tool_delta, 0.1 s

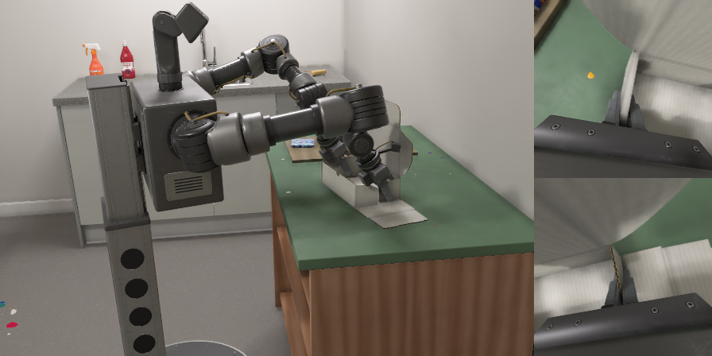R 330 632 1495, 46 87 15, 31 0 -95, 3. L 237 623 1700, 46 87 19, 33 3 -94, 11. Base. Camera 652, -1 35 94, 100 4 0

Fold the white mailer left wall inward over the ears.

R497501517500502500502 L494499521502503500498 B500500500
